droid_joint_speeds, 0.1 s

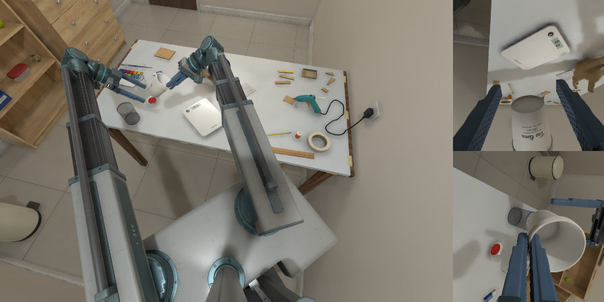R joints 17 81 75 52 -84 4, 660 -156 289, 32 72 -61, 25 56 79, 3. L joints -5 151 181 41 -102 -105, 715 -42 260, -27 -62 -73, 91 -41 1, 70. Torso joints 696. Camera 16 -34 877, 39 -24 -89, -53 -85 0

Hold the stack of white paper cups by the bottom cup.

[-0.02, 0.003, 0.003, 0.00, -0.02, -0.02, 1.00, 0.00, 0.000, -0.001, 0.00, 0.00, 0.00, 0.12, 0.000]
